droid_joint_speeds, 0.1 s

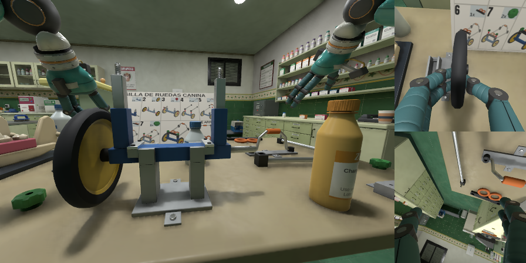R joints 63 76 -20 96 -128 86 105, 611 -464 1136, 68 -28 -68, 0 93 -38, 126, tips 0 -75 146, 12 74 147, -12 74 147. L joints 96 68 -71 100 -110 70 -33, 620 228 1053, 58 -1 -81, -1 -100 0, 2, tips 0 7 145, 12 -12 146, -12 -12 146. Torso joints 467. Base. Head -8 9. Camera 199 -13 1075, 98 -14 -15, -14 -99 0

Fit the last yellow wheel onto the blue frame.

[0.00, 0.00, 0.00, 0.00, 0.00, 0.00, 0.00, 0.00, 0.000, 0.000, 0.000, 0.000, 0.000, 0.000, 0.000, 0.000, 0.000, 0.21, -0.01, 0.11, -0.10, 0.20, 0.22, -0.13, 1.00, 0.000, 0.000, 0.000, 0.000, 0.000, 0.000, 0.000, 0.000, 0.000, 0.000, 0.000, 0.000, 0.00, 0.00, 0.00]
